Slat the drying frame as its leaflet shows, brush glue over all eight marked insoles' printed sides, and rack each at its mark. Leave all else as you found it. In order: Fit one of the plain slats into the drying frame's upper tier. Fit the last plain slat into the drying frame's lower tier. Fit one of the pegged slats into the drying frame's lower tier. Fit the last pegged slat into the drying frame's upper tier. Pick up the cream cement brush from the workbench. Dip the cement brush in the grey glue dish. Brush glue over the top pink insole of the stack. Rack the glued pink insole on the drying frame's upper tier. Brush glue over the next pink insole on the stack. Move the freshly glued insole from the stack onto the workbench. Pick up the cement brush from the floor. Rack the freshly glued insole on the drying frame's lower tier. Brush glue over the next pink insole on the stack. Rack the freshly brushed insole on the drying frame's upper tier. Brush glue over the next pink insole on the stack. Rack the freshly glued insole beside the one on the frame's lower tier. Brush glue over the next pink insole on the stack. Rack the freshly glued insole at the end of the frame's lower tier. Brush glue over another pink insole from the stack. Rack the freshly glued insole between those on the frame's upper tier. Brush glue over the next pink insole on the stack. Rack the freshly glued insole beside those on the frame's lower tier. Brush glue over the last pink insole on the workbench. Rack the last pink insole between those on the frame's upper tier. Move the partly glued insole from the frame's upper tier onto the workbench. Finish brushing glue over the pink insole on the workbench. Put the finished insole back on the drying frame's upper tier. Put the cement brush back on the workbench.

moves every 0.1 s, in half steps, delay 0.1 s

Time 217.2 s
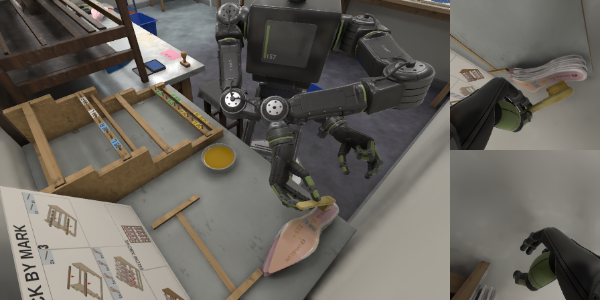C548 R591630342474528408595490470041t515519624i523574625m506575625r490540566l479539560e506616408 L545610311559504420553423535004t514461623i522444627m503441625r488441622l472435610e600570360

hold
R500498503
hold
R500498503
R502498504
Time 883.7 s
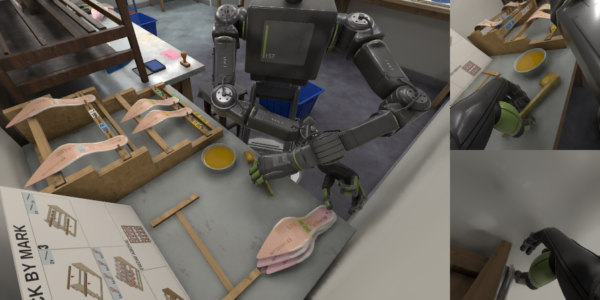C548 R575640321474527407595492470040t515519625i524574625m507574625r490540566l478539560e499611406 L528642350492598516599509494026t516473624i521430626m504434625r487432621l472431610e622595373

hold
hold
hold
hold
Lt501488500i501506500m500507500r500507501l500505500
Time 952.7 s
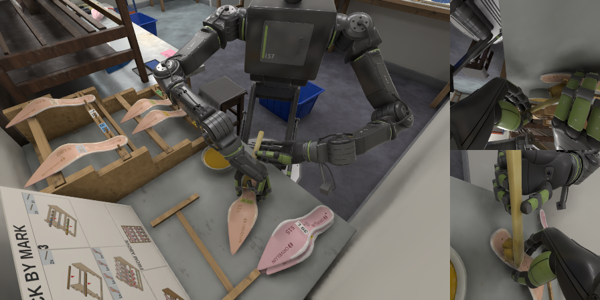C548 R514643334489591460599505484040t518518626i521573626m504573626r490540566l478539560e455594416 L524629362401493512500413450004t514462624i521446622m504441625r489443621l472435610e634617386

L518502558
L514498542
L502494504
L488490465
L475478431
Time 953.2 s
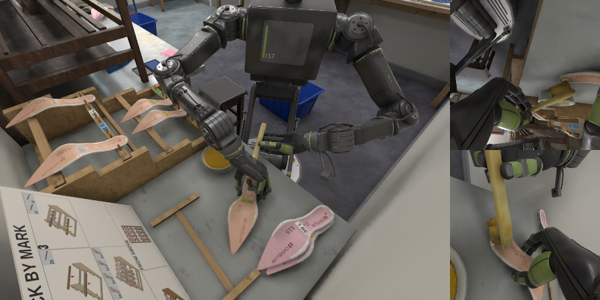C548 R515643334489591460599505484040t518518626i521573626m504573626r490540566l478539560e455594416 L525629366401493512500413450004t513462624i521446622m504441625r488443620l472435610e638617388

L474478429
L489500470
L504518517r500502499
L516516546
L519508557r500505498
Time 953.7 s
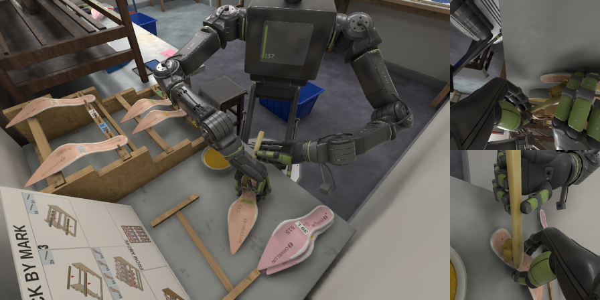C548 R514643334489591460599505484040t518518626i521573626m504573626r490540566l478539560e455594416 L524629362401493512500413450004t513463624i521446622m504441625r488443620l472435610e634617386

L521502558
L515496547
L507492525
L505484504
L512470486
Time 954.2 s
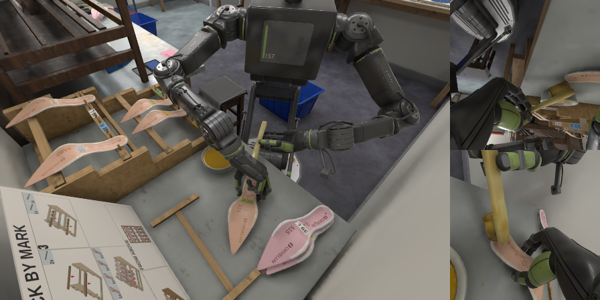C548 R514643334489591460599505484040t518518626i521573626m504573626r490540566l478539560e455594416 L527628371401493511500413450004t514462624i521445622m504441625r488445620l472435610e641617390

L517468483r500503499
L511480491
hold
Lt501486495
hold
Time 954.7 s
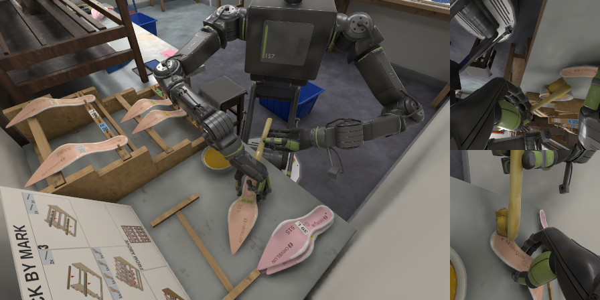C548 R514643334489591460599505484040t518518626i521573626m504573626r490540566l478539560e455594416 L529624368401493512500413450004t514463624i521445622m504441625r488445620l472435610e642615389

hold
hold
hold
hold
hold
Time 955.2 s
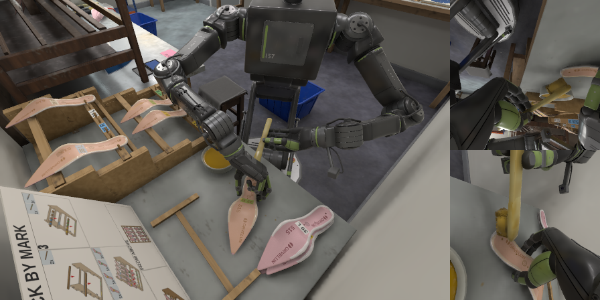C548 R514643334489591460599505484040t518518626i521573626m504573626r490540566l478539560e455594416 L529624368401493512500413450004t514462624i521445622m504441625r488445620l472435610e642615389

hold
hold
hold
hold
hold
